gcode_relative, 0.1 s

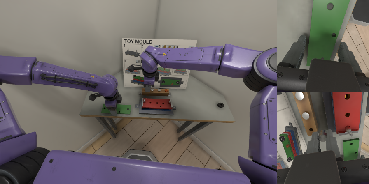R 484 -6 930, 1 0 -100, -100 -6 -1, 17. L 386 168 851, 0 0 -100, -100 -7 0, 69. Base. Camera 122 8 1422, 56 6 -83, 11 -99 0

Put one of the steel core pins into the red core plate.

T1 G91 G1 X-11.7 Y-4.2 Z-3.9 A0.0 B0.0 C0.0 S0.0
